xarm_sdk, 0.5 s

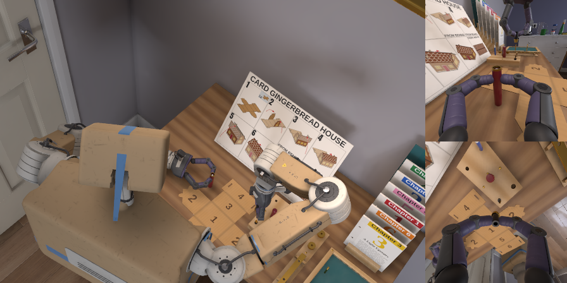R 346 -254 116, 0 0 -100, -87 -50 0, 7, tips 0 -13 129, 0 11 130. L 400 -74 65, 12 -99 -3, -99 -12 0, 8, tips 0 14 129, 0 -11 130. Base. Camera -429 -382 1628, 51 20 -84, 47 -88 8
right.set_servo_cartesian([345.6, -254.3, 116.2, 179.8, 0.0, -60.3])
right.set_gripper_position(47)
right.move_thumb(0.0, -12.7, 129.4)
right.move_index(0.0, 10.9, 129.9)
left.set_servo_cartesian([399.8, -74.3, 64.7, -178.1, -88.2, -85.2])
left.set_gripper_position(56)
left.move_thumb(0.0, 14.2, 129.1)
left.move_index(0.0, -10.7, 129.8)
base.move(0.0, 0.0, 0.0)

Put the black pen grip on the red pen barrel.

right.set_servo_cartesian([369.1, -175.6, 115.2, 180.0, 0.0, 1.8])
right.set_gripper_position(0)
right.move_thumb(0.0, -6.3, 125.6)
right.move_index(0.0, 0.2, 123.5)
left.set_servo_cartesian([399.7, -73.7, 63.3, -180.0, -88.2, -83.3])
left.set_gripper_position(0)
left.move_thumb(0.0, 1.2, 121.9)
left.move_index(0.0, 11.2, 112.9)
base.move(0.1, 0.1, 0.0)
